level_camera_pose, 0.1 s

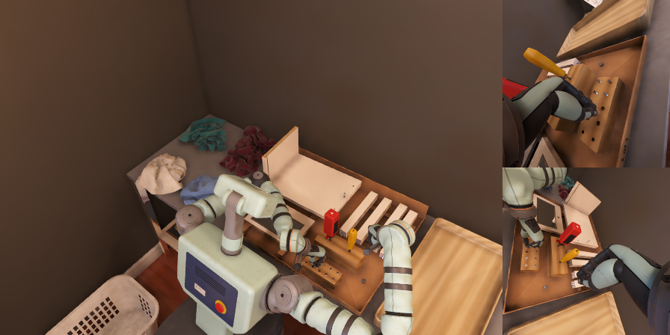R 286 1073 729, 0 100 0, -8 0 100, 0, tips 9 35 104, 17 41 105, 4 42 105. L 125 1291 810, 0 100 0, -97 0 -25, 0, tips 13 -33 105, 18 -40 105, 3 -45 107. Base. Camera 1373, -6 69 72, 100 9 0
R571768432500600500492500600000t500500500i500500500m500500500 L531823452500600500403500475000t500500500i500500500m500500500 B500500500

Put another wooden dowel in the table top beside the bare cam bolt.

Rt500502499i501498500m500498499 L525818459501600499403501475000t500495498i500502499m500505498
